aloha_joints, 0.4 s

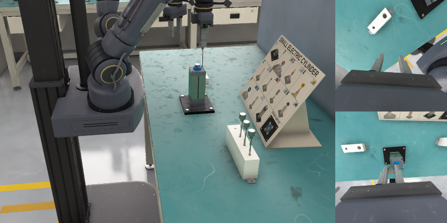R joints -16 38 34 90 -35 77 -120, 412 27 254, 0 -1 -100, 2 -100 1, 18. L joints 20 1 19 119 -24 61 -35, 340 274 224, 0 0 -100, -71 -71 0, 43. Torso joints 529. Base. Camera 136 -1270 680, 9 87 -48, 99 -11 -1
[0.355, 0.025, 0.325, 2.072, -0.412, 1.071, -0.611, 0.39, -0.284, 0.667, 0.590, 1.562, -0.616, 1.342, -2.102, 0.16, 0.529, 0.000, 0.000, 0.000]

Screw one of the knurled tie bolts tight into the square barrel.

[0.355, 0.025, 0.325, 2.072, -0.412, 1.071, -0.611, 0.39, -0.268, 0.720, 0.556, 1.643, -0.667, 1.219, -2.065, 0.00, 0.529, 0.000, 0.000, 0.000]
